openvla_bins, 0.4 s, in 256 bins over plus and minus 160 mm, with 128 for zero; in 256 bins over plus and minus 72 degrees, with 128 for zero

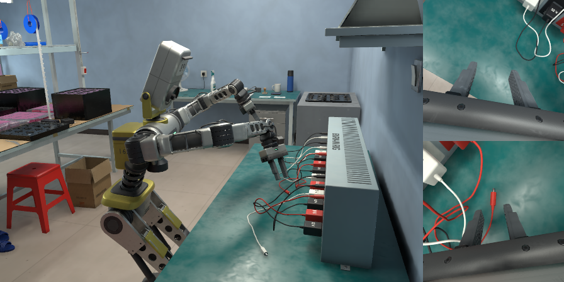R 282 141 1473, 31 94 -14, -81 18 -56, 34. L 234 -94 1795, 57 79 24, 3 27 -96, 54. Base. Camera 605, -3 -96 -27

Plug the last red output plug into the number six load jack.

138 158 124 128 128 128 79 128 128 128 128 128 128 125 128 128 128
